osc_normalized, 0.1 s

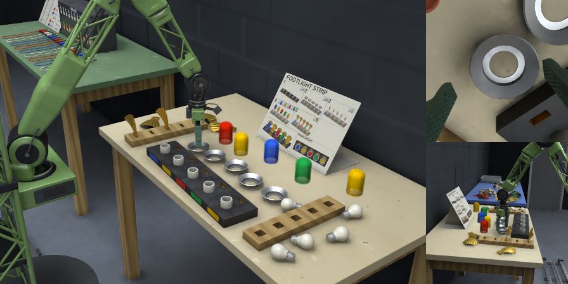R 670 -196 52, 0 0 -100, -50 -86 0, 104. Base. Camera -324 -1784 959, 50 74 -44, 83 -56 0

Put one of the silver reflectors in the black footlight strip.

[-0.005, -0.012, -0.019, 0.000, 0.000, 0.000, -1.00, 0.000, 0.000, 0.000]
